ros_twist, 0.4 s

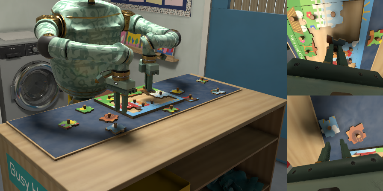R 615 -246 83, 0 1 -100, -100 -6 0, 28. L 491 26 81, -1 1 -100, 95 -32 -1, 12. Base. Camera 1515 -1016 560, -67 66 -34, 70 72 3

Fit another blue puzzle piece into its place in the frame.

right_twist: {linear: {x: 0.028, y: -0.077, z: -0.047}, angular: {x: 0.00, y: -0.01, z: 0.01}}
right_gripper: {position: 0.028}
left_twist: {linear: {x: 0.002, y: -0.066, z: -0.059}, angular: {x: 0.00, y: -0.02, z: 0.44}}
left_gripper: {position: 0.000}
cmd_vel: {linear: {x: 0.000, y: 0.000}, angular: {z: 0.000}}
